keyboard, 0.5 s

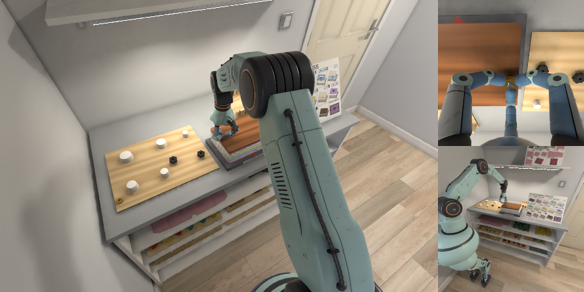R 13 591 623, 0 100 1, -100 0 2, 16, tips 0 -17 132, 14 8 132, -13 8 132. Base. Head -27 46. Camera 1561, 0 72 69, 100 0 0

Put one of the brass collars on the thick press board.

> f11 x15
